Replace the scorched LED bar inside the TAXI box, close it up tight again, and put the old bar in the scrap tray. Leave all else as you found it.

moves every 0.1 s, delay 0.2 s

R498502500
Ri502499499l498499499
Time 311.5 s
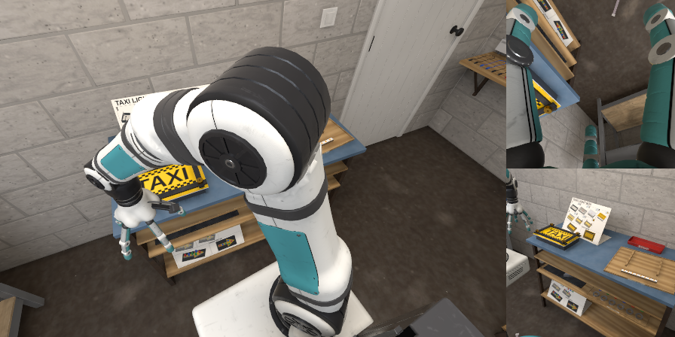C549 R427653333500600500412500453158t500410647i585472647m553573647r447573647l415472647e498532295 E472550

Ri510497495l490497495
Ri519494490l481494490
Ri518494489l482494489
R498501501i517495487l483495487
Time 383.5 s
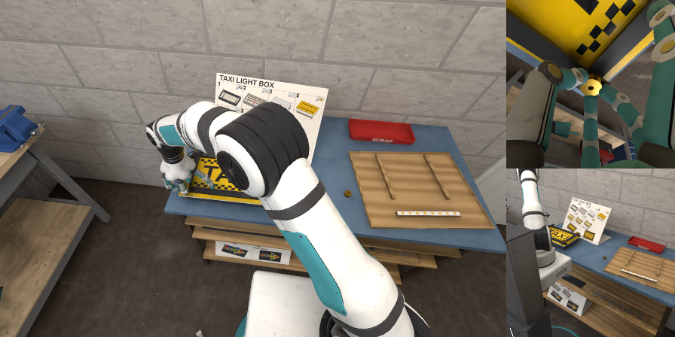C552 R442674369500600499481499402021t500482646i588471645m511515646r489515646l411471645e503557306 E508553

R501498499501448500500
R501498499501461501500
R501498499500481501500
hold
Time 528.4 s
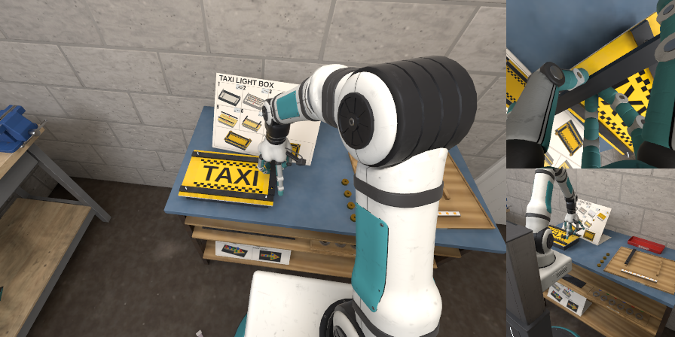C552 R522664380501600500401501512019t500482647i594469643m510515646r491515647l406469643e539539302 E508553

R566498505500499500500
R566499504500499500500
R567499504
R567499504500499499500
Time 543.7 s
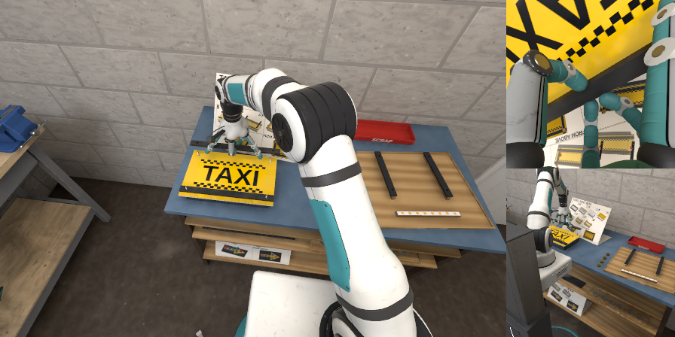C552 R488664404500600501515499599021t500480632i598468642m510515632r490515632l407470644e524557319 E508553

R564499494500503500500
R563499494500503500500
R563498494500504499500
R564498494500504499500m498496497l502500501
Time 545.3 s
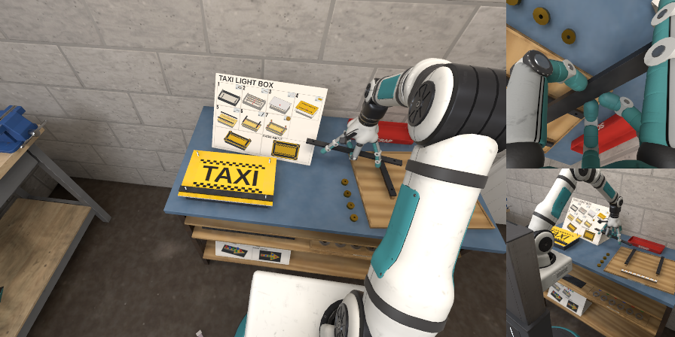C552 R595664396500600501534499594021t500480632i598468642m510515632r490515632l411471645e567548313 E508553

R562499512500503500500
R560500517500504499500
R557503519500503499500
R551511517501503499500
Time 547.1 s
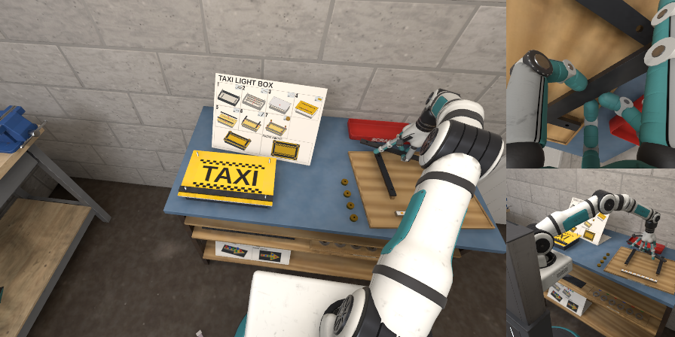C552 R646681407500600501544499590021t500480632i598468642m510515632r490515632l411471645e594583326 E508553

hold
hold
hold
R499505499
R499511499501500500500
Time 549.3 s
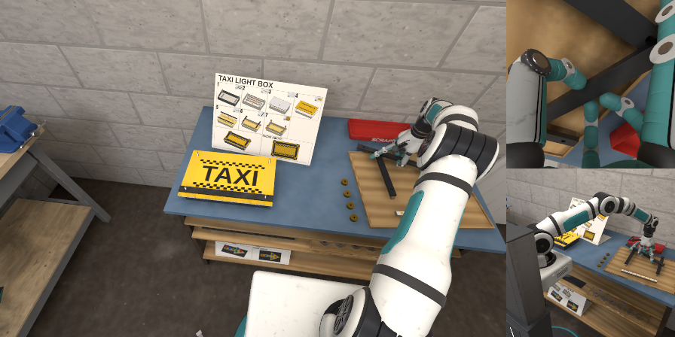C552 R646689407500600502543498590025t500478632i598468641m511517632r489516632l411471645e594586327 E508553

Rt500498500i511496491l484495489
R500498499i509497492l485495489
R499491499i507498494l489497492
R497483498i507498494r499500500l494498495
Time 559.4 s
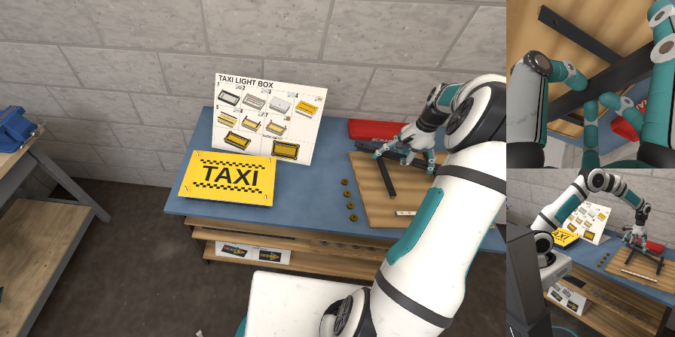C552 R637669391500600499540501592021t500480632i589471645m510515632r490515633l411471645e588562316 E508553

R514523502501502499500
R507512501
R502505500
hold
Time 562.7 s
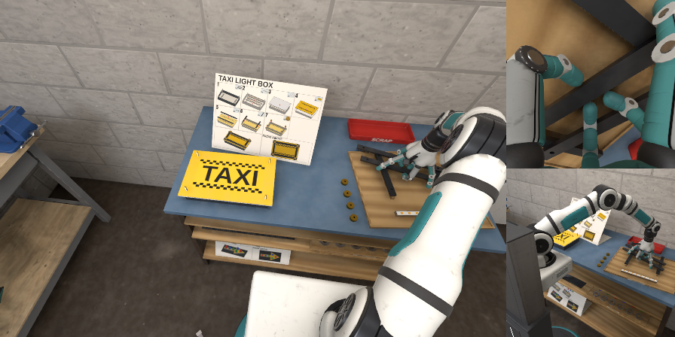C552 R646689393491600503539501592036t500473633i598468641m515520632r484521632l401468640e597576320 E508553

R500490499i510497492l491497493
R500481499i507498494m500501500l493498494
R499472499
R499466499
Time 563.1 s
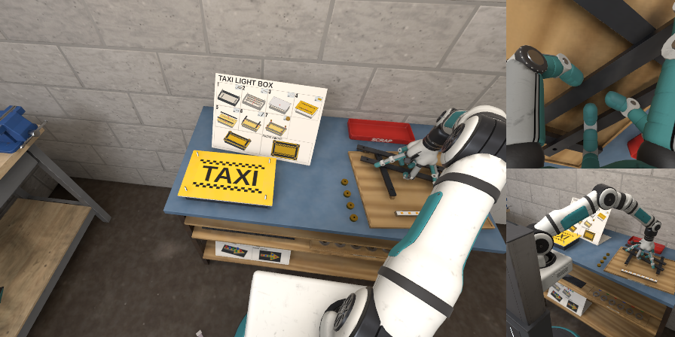C552 R646685392491600503539501592036t500474633i610464631m515521633r484521633l389464631e596574319 E508553

R499464499
R500468500i501500499
R500477500
R499487499
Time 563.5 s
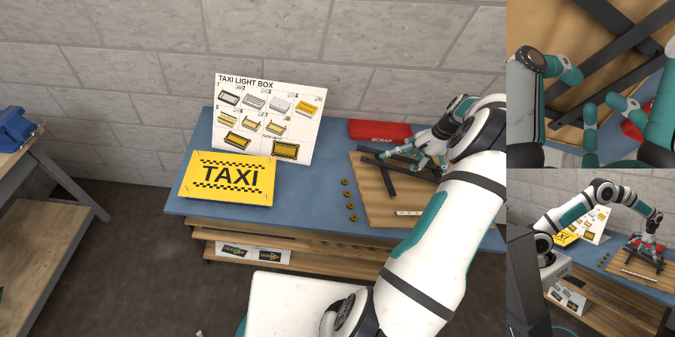C552 R646671393492600503539501592036t500474633i612464630m515521633r484521633l387464629e594568317 E508553

hold
hold
hold
hold
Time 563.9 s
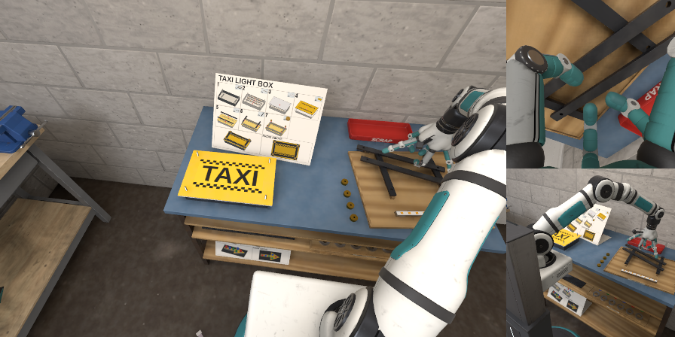C552 R646668393491600503539501592036t500474633i613464629m515521633r484521633l387464629e594567316 E508553

hold
R500500499
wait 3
B500498500
B498491500
B496482500
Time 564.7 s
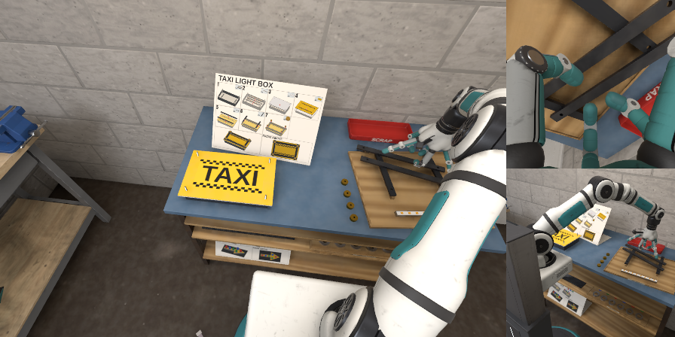C552 R646668393491600503539501592036t500474633i613464629m515521633r484521633l387464629e594567316 E508553

B494472500
B492463500
B491456500
R501499499 B490450501
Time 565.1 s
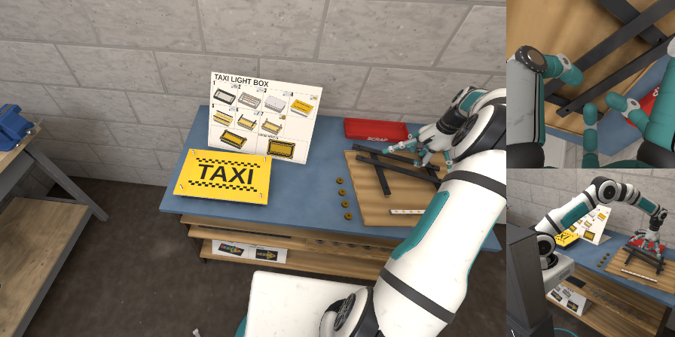C552 R646668392492600503539501592036t500474633i613464629m515521633r484521633l387464629e597567315 E508553

B489444501
B487440500
B487439500
B487439500
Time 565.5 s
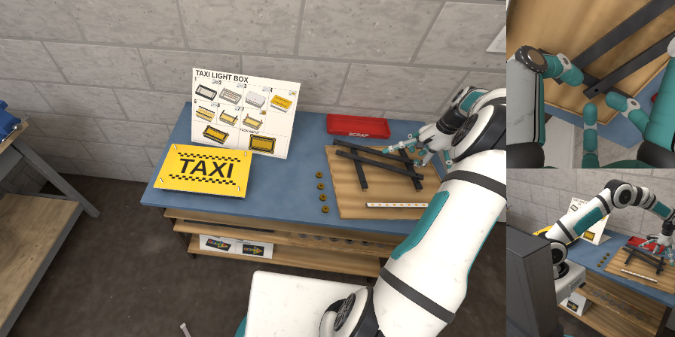C552 R646668392492600503539501592036t500474633i613464629m515521633r484521633l387464629e598567314 E508553

B488440500
B488443500
B489447501
B490453501
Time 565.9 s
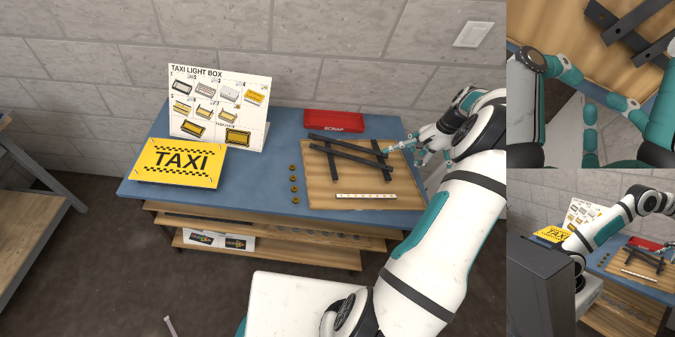C552 R646668393491600503539501592036t500474633i613464629m515521633r484521633l387464629e596567315 E508553

B492460500
B493468500
B495477500
B497487500
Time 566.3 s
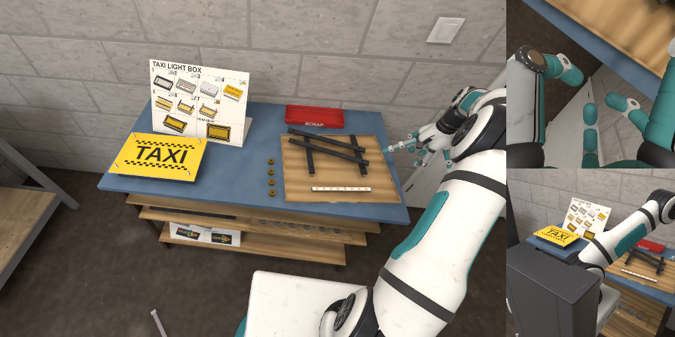C552 R645669393491600503539501592036t500474633i613464629m515521633r484521633l387464629e594567316 E508553

hold
hold
hold
hold
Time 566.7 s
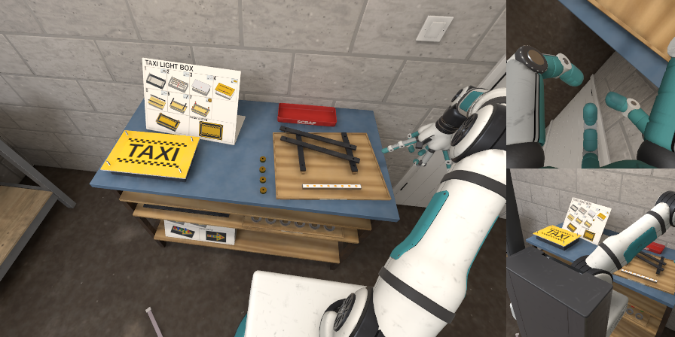C552 R645668393491600503539501592036t500474633i613464629m515521633r484521633l387464629e593567316 E508553

hold
hold
hold
hold
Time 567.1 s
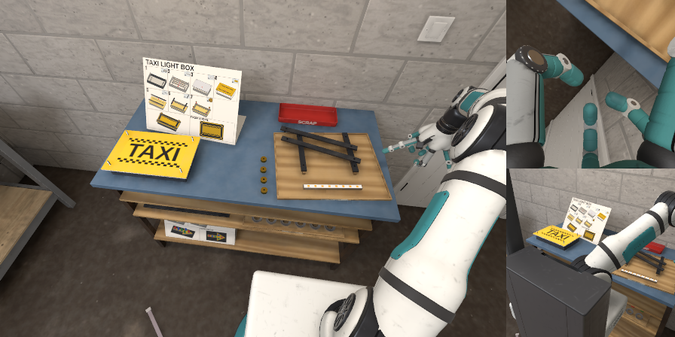C552 R646668393491600503539501592036t500474633i613464629m515521633r484521633l387464629e594567316 E508553

Rt500495504m503504504r497504504
Rt500478513m513518513r487518513
Rt500458516m527537516r474537516
Rt500449509m532544509r468544509
Rt500459500m523531501r478531501
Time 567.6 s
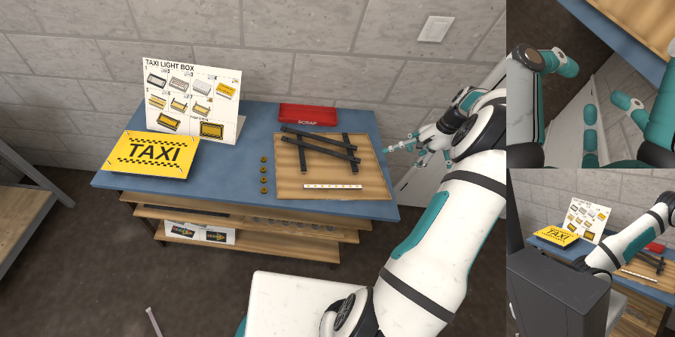C552 R646668393491600503539501592081t500451647i613464629m528539646r471539647l387464629e594567316 E508553

Rm513518496r487518496
hold
hold
Rm501501500
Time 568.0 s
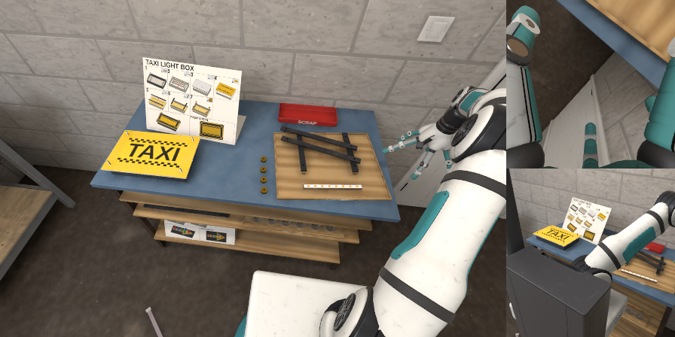C552 R646668393491600503539501592158t500410647i613464629m552572647r448571647l387464629e594567316 E508553

hold
Rt500509500i499500500m496495500r503496500l501500500
Rt500524505m488483505r512483505
Rt500543507m488483505r513483505
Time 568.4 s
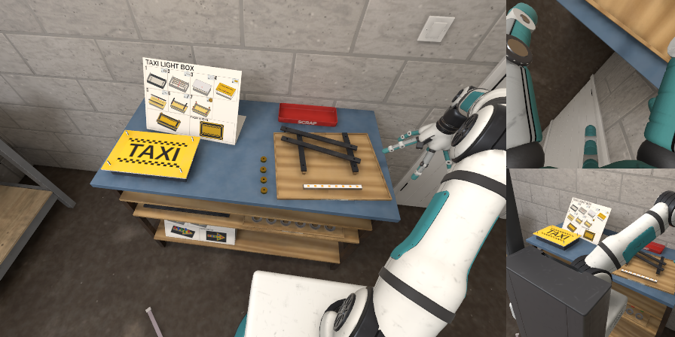C552 R646668393491600503539501592158t500412647i612464629m552571647r448571647l388464630e594567316 E508553

Rt500541504m488483503r512484503
Rt500546493m492489500r508489500
Rt500546484m494492499r506492499
Rt500542478m495493498r505493498
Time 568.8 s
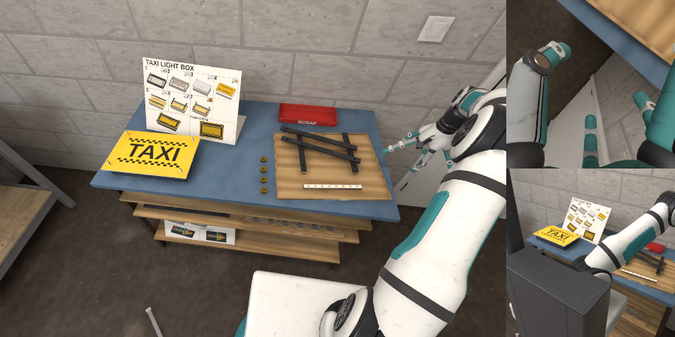C552 R646668393491600503539501592093t500464652i612464629m537551651r462552651l389464629e594567316 E508553

Rt500533478m495493498r505493498
Rt500526478m495493497r505493497
Rt500518484m496495497r504494497
Rt500510491
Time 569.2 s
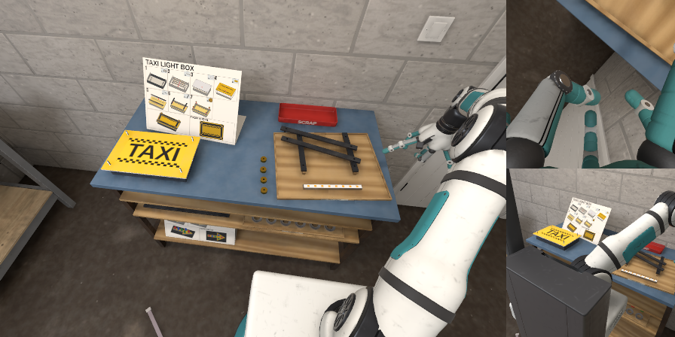C552 R646668393491600503539501592063t500513624i612464629m531543648r469543648l389464629e594567316 E508553

hold
Rt500501499
R496499499501499500500t500500499
R489498498502497499500
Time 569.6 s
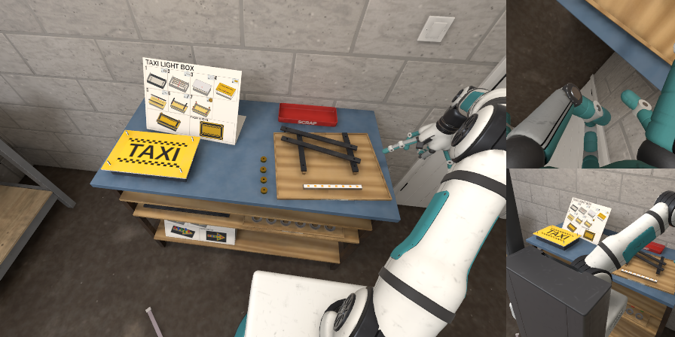C552 R646668393491600503539501592064t500523615i612464629m529540646r471539646l389464629e594567316 E508553

R477496497503493497500
R462494496505488495500
R450493496507484494500
R441493495508481493500
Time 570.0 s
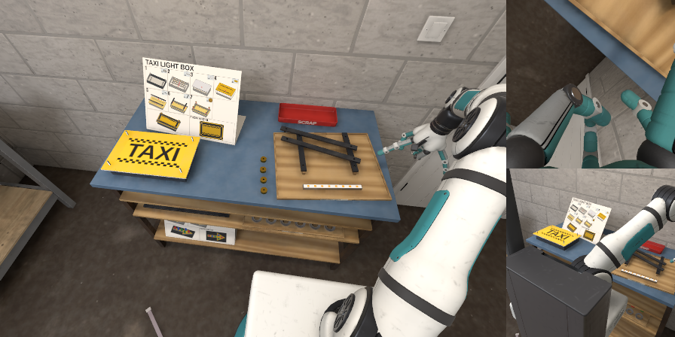C552 R636668392495600507529495595064t500523615i612464629m529540646r471539646l388464629e588559313 E508553

R437493494508480492500
R435493494508480491500
R435493495509479491500
R435493494508479491500
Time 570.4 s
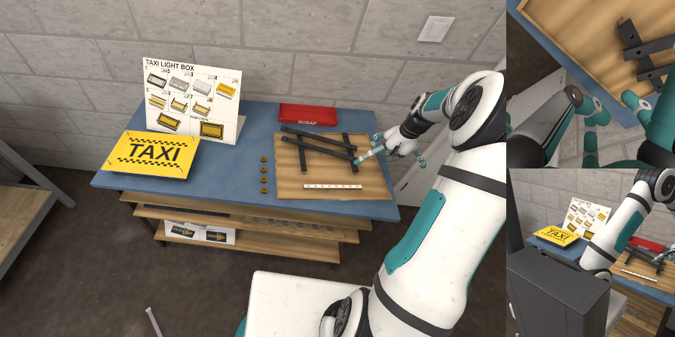C552 R611665391504598518500482598064t500523615i612464629m529540646r471539646l388464629e572544305 E508553

R436493494508480491500
R437493494508480491500
R437493494508480491500
R436493495508480491500
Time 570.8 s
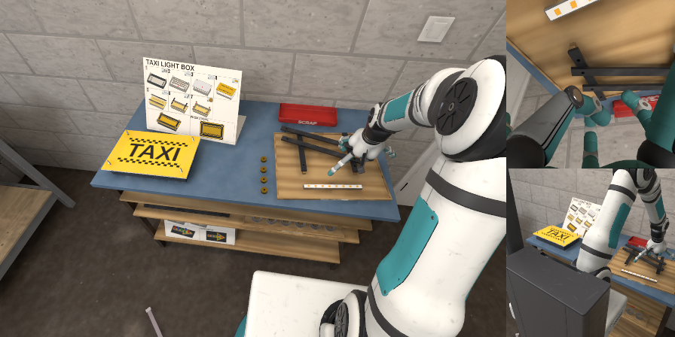C552 R584662390510594532467473590064t500523615i612464629m529540646r471539646l388464629e559535296 E508553

R440494495508481491500
R449495495506483492500
R456495496505486493500
R460496496505488493500
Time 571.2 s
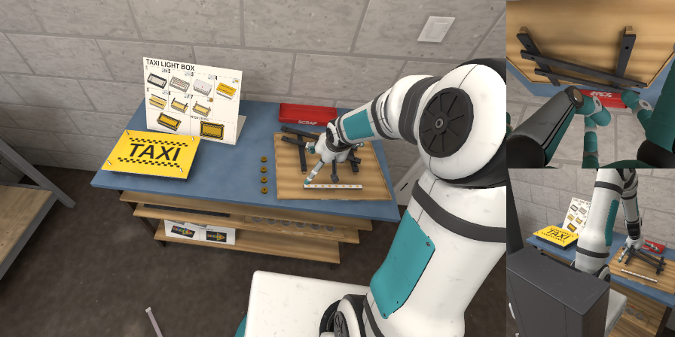C552 R558659389512588545440471574064t500523615i612464629m529540646r471539646l388464629e550532289 E508553

R461496496506488493500
R460496495506487493500
R455496495505485492500
R449497495505484490500
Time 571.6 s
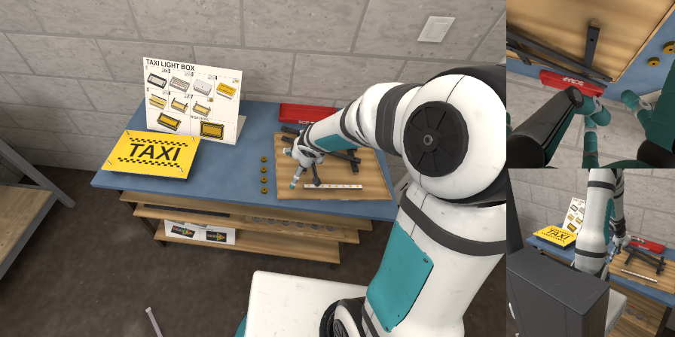C552 R541658388513583554424473559064t500523615i612464629m529540646r471539646l388464629e544531286 E508553

R444498496505482488500
R439499496505480486500
R437500495504479484500
R437502494503479483500
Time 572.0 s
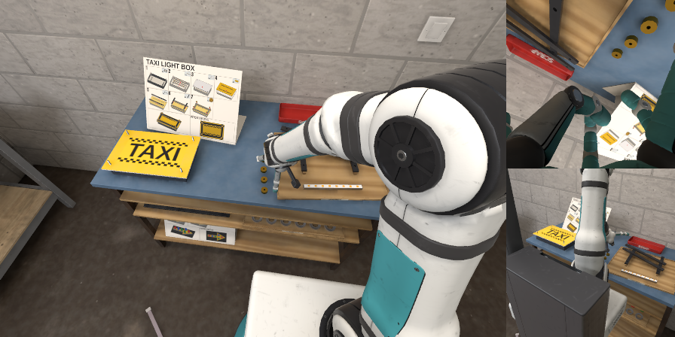C552 R517657387512577563408485536064t500523615i612464629m529540646r471539646l388464629e536532286 E508553

R437503495501479482500
R437504495500479481500
R438505495501479481500
R438505495501479481500
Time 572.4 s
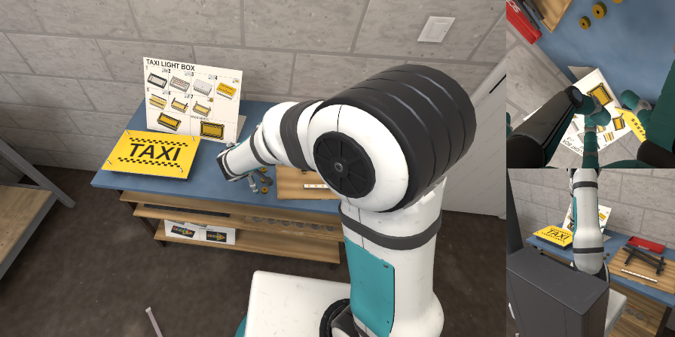C552 R489659385512572568401512505064t500523615i612464629m529540646r471539646l388464629e523536290 E508553

R437504495501479480500
R437504495500479480500
R437505495500480480500
R437505495501480480500
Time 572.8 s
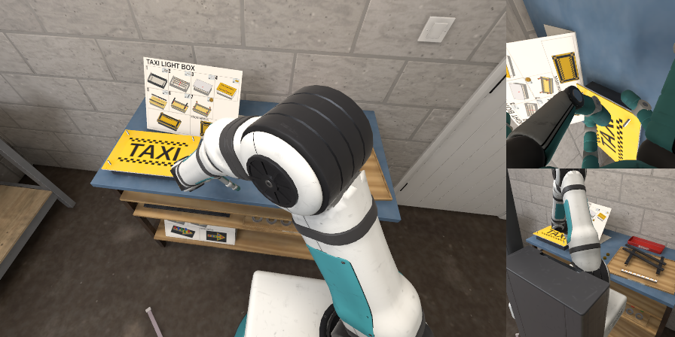C552 R462661384512569572412541476064t500523615i612464629m529540646r471539646l388464629e508544293 E508553

R437505495501480479500
R438504495501481479500
R438504495501481479500
R437504495501481479500
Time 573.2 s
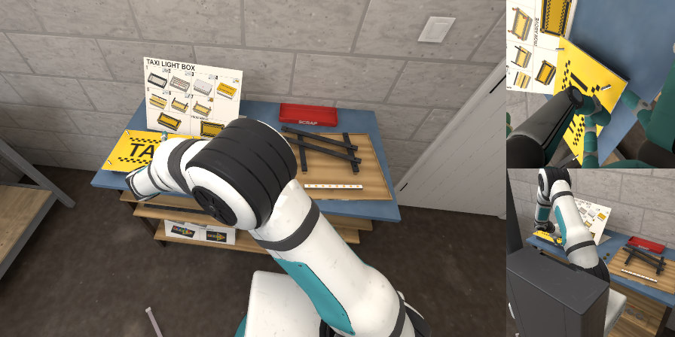C552 R435663383512565575439565454064t500523615i612464629m529540646r471539646l388464629e493557293 E508553

R437504495501481478500
R439506496502482478500
R451515499505486482500
R466524503509490487500
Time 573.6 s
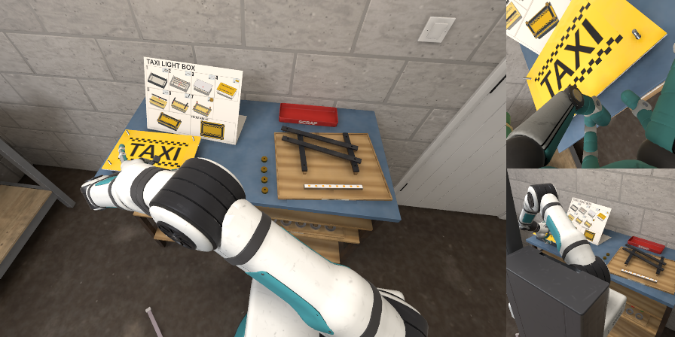C552 R407666381512560579477579443064t500523615i612464629m529540646r471539646l388464629e479575293 E508553

R484524505510494492500
R496518505509497497500
R501509503506499500500
R502503501
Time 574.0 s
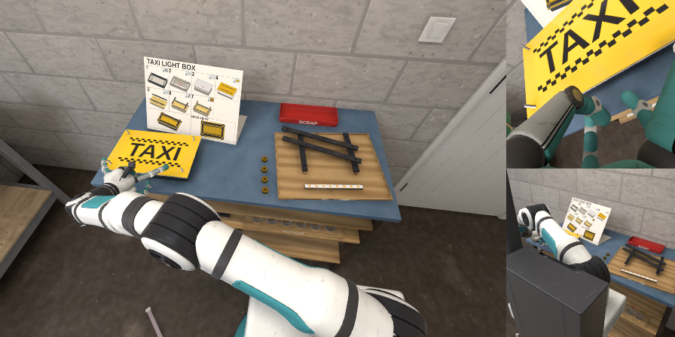C552 R398675383512549586494587452064t500523615i612464629m529540646r471539646l388464629e472593292 E508553

hold
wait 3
R502499500
R503499500
hold
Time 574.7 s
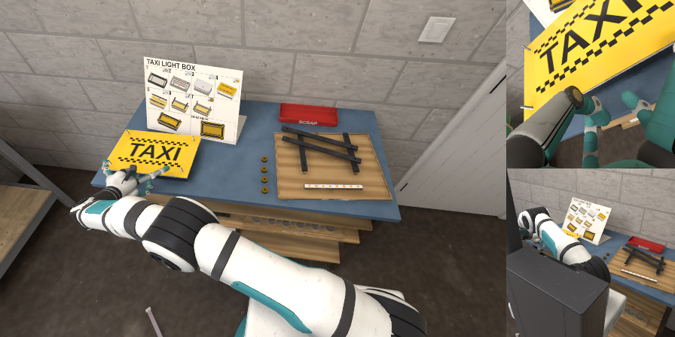C552 R398676384512547588494588454064t500523615i612464629m529540646r471539646l388464629e471594293 E508553

R502498499
hold
hold
R502500505
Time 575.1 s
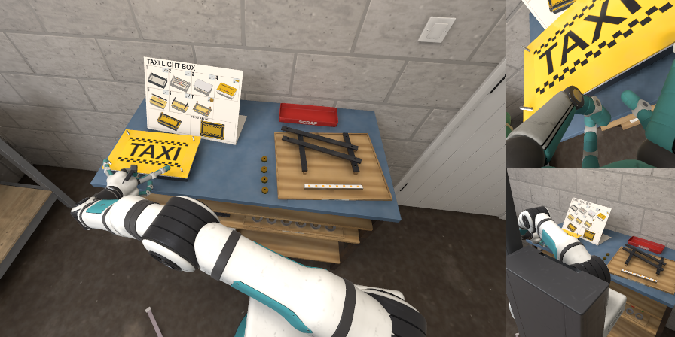C552 R399676384512547588494588454064t500523615i612464629m529540646r471539646l388464629e471594293 E508553

R503501511
R504501514
R503499513
R503497511
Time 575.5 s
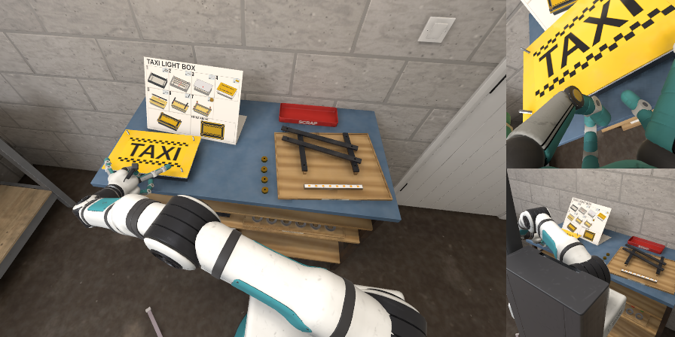C552 R399676387512547588494588454064t500523615i612464629m529540646r471539646l388464629e472595295 E508553

R502494508
R502490505
R501488503
R502487504r500499501
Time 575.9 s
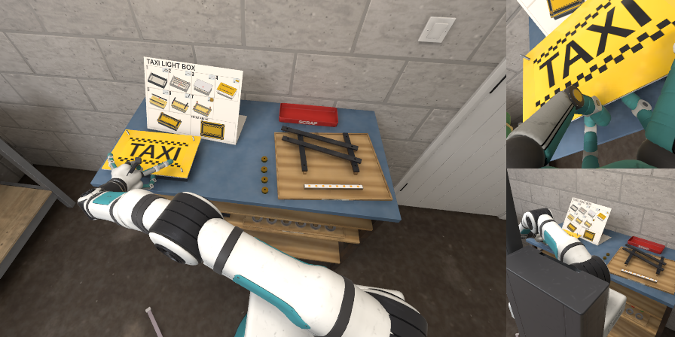C552 R400675391512547587494588453065t500523615i612464629m529540646r471540646l388464629e473596296 E508553

R502488506501501500500m500496501r500497501
R503490509503501500500m500493501r500494501
R503492514504500500500m499488500r500488499
R505495519507500499500m498483498r499480497
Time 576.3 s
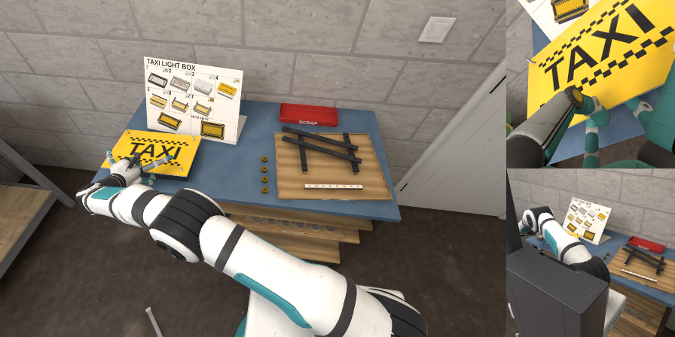C552 R400672393512547587494588454071t500523615i612464629m530545647r472546647l388464629e473594297 E508553

R506497523510501499500m497481497r499478496
R504500517510500499500m497487496r501487496
R503497512508500499500t500500496m497493497r502494498
R503496509506500500500t500499495m497497497r503498499
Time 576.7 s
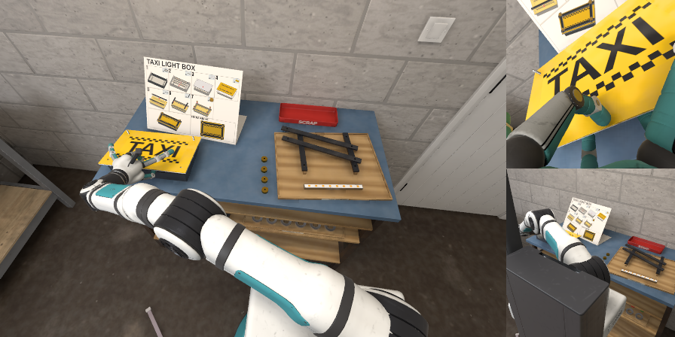C552 R401671400513539591495592462060t500522614i612464629m529535647r470535646l388464629e473600299 E508553

hold
Rt500501502m501505501r501505501
Rt500502501m503508503r500508502
Rt500501503m493493503r508494502
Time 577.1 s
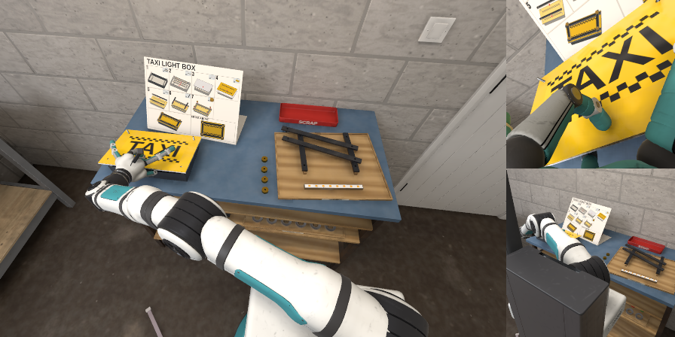C552 R401670402513533593495594467060t500522609i612464629m527536645r471536645l388464629e473602300 E508553

Rt500500504m494491504r508491503
Rm494489503r507488502
Rm493484499r507484499
Rt500500496m492482496r507482496
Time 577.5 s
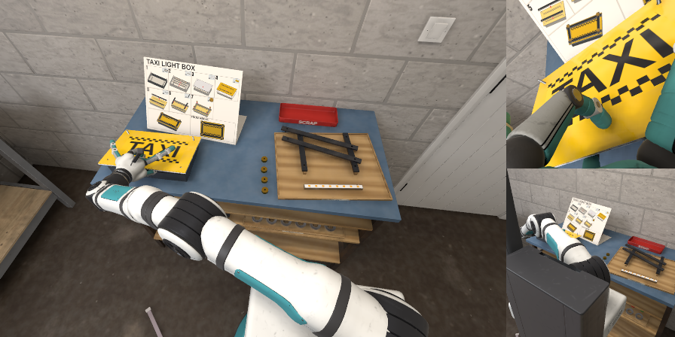C552 R401670403513533594496594468059t500523613i612464629m525537650r476537649l388464629e473602300 E508553

Rt500500494
Rt500500493m494485496r506484496
Rt500503490
hold
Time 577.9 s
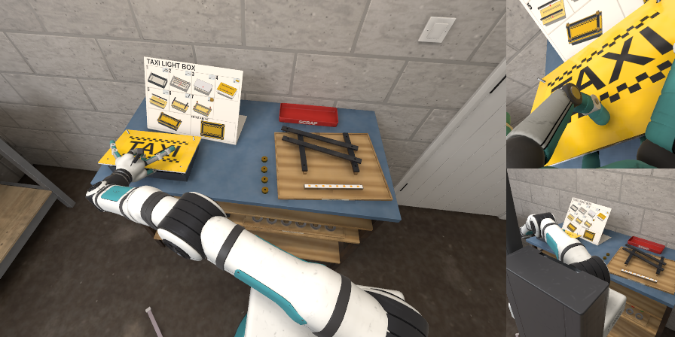C552 R401670402513533593496594467051t500519614i612464629m524533650r477533650l388464629e473602300 E508553

hold
hold
R501496498503500500500
R501495498504500500500
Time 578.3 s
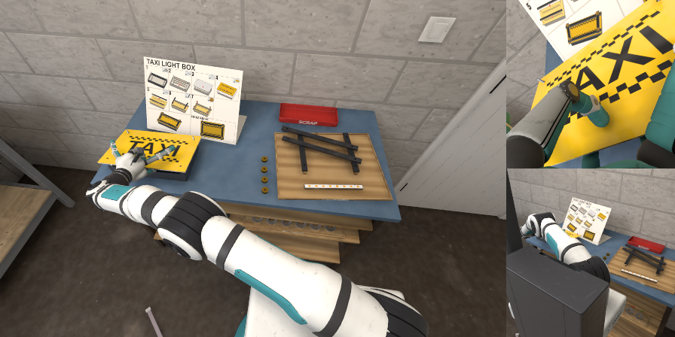C552 R401670403513534593495594467049t500519611i612464629m524532650r478532650l388464629e473602300 E508553

R501494498504500499500
R501494498504500499500
R501493498504500500500
R502493498503500500500
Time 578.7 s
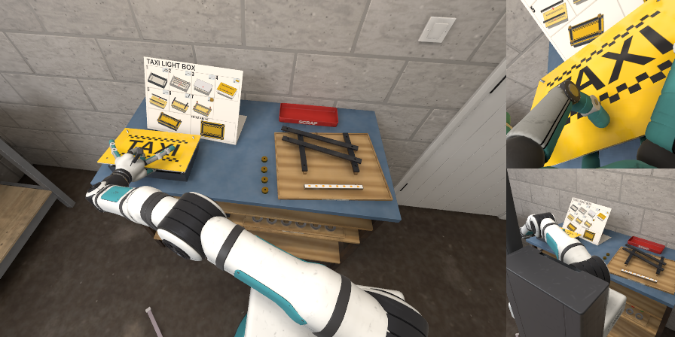C552 R401669402513530594496595470050t500519611i612464629m524532650r478532650l388464629e473602299 E508553

R502493498503500500500
R502493499
R501493499503500500500
R500493499
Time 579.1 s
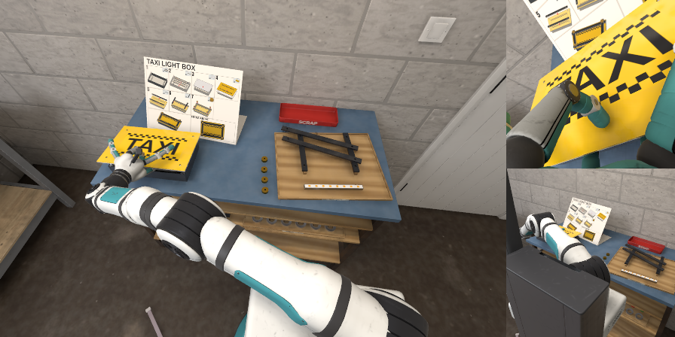C552 R402667402513527595496596473049t500519611i612464629m524532650r478532650l388464629e473601299 E508553

R500494498
R501494496
R502493497502500500500
R502493498
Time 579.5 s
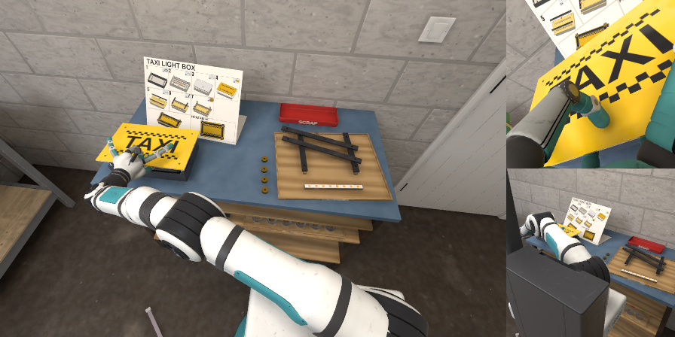C552 R401665402513526596496597474049t500519610i612464629m524532650r478532650l388464629e473601298 E508553

R502493499502501499500
R501492499
R501491498502500500500
R501489498
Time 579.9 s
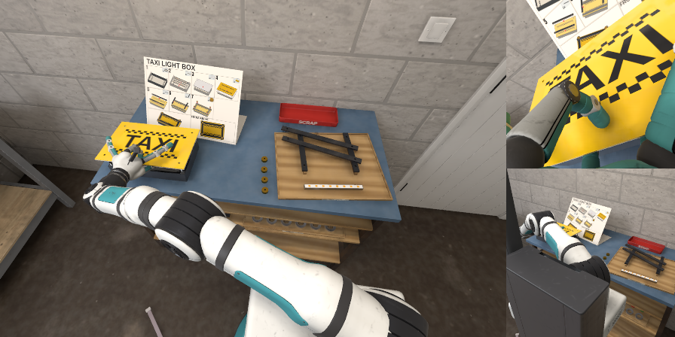C552 R401663402514525596497597476049t500519610i612464629m524532650r478532650l388464629e473600298 E508553

R501487498
R501488498
R501492498
hold
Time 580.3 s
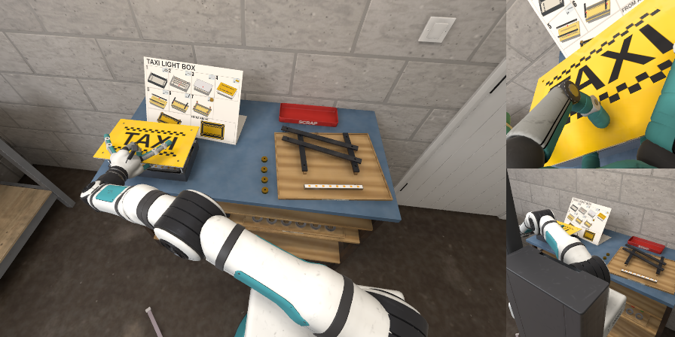C552 R401660402513524596497597476049t500519610i612464629m524532650r478532650l388464629e473597298 E508553

R501497499
hold
hold
hold
hold
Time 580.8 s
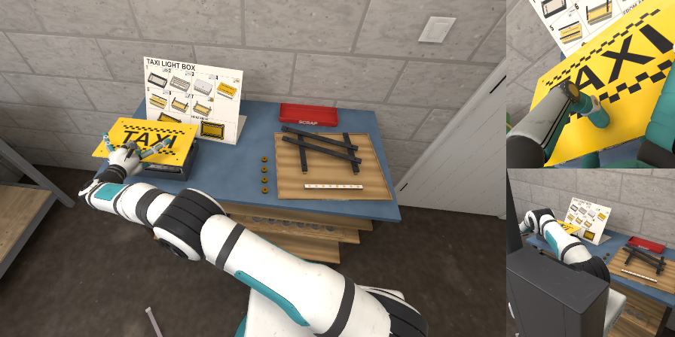C552 R401659402514524596497597476049t500519610i612464629m524532650r478532650l388464629e473597298 E508553

R501497498
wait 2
R507497497
R514497497
R522497497502501500500
R529498496502502500500
R538498495501502500500
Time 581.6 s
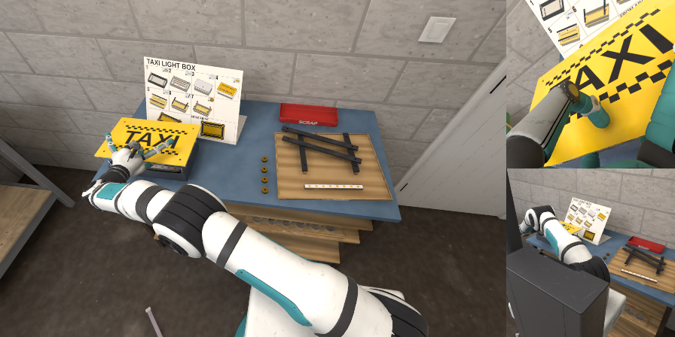C552 R406658401514523596497597477049t500519610i612464629m524532650r478532650l388464629e475591298 E508553

R546497494501503500500
R553497493501504500500
R556497493
R558497493501504499500
